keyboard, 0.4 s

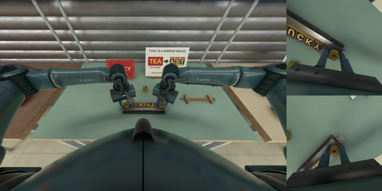R 103 441 296, -1 100 0, 84 1 -54, 28. L -95 442 298, 1 100 0, -95 1 -32, 37. Base. Head 0 51. Camera 486, 0 77 63, 100 0 0

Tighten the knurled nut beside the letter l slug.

R> e6 x9 L> q6
